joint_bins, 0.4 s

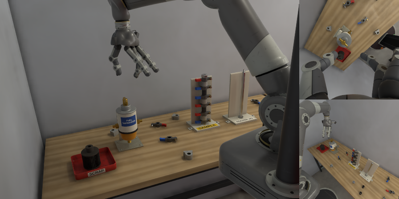R joints -14 28 13 69 -37 100 148, 628 227 375, 0 0 -100, -89 -45 0, 69, tips 0 -47 176, 30 125 157, 0 45 178, -30 125 157. Torso joints 752. Camera -330 645 642, 82 -44 -36, -49 -87 -6

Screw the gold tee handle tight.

done
